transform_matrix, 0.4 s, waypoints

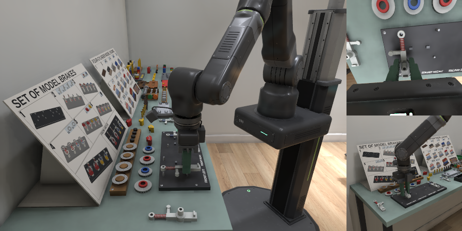R 571 163 46, 0 0 -100, -42 -91 0, 21. Base. Camera 825 612 405, -40 -83 -38, -90 43 0
matrix: 0.909 -0.416 -0.005 0.571 -0.416 -0.909 -0.002 0.163 -0.003 0.004 -1.000 0.046; gripper: 0.021
base: 0.000 0.000 0.000

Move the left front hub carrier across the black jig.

matrix: 0.909 -0.416 -0.005 0.571 -0.416 -0.909 -0.002 0.162 -0.004 0.004 -1.000 0.040; gripper: 0.000
